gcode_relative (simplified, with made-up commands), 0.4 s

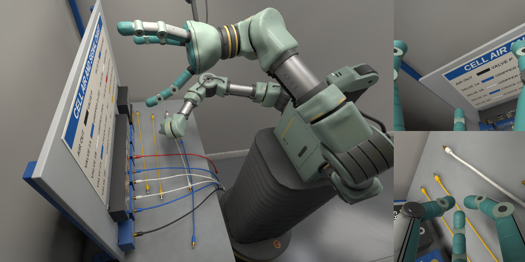R 584 -341 945, 9 -74 -67, -3 67 -74, 15, tips 0 -15 147, 14 8 146, -14 8 146. L 655 40 1536, 98 0 -17, 0 -100 0, 142, tips 0 82 147, 71 -41 147, -71 -41 147. Base. Camera 639 403 1732, -19 -65 -74, -98 20 8

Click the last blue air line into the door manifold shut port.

T1 G91 G1 X-51.7 Y70.5 Z-9.0 A2.2 B0.8 C1.5 S15.5
T2 G91 G1 X-0.1 Y0.6 Z0.0
